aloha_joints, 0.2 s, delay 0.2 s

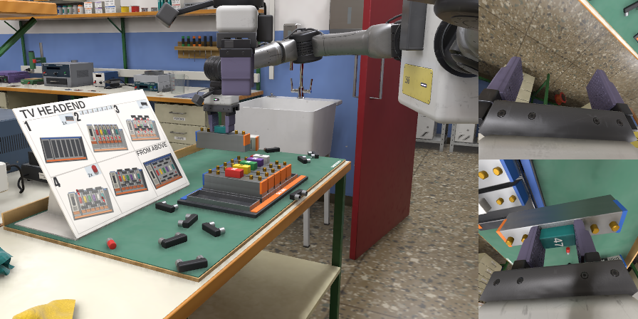R joints 86 51 -97 93 88 -81 -23, 553 -315 155, -2 0 -100, 91 -42 -2, 43. L joints 117 69 -103 109 103 -98 40, 454 391 353, 0 0 -100, 0 -100 0, 94. Torso joints 409. Base. Camera 409 1081 417, 6 -97 -25, -100 -7 -1
[2.038, 1.206, -1.803, 1.903, 1.794, -1.711, 0.694, 1.00, 1.502, 0.895, -1.692, 1.623, 1.531, -1.413, -0.410, 0.46, 0.409, 0.000, 0.000, 0.000]

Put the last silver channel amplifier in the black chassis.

[2.037, 1.205, -1.803, 1.903, 1.793, -1.711, 0.694, 1.00, 1.472, 1.019, -1.713, 1.981, 1.472, -1.399, -0.175, 0.36, 0.409, 0.000, 0.000, 0.000]
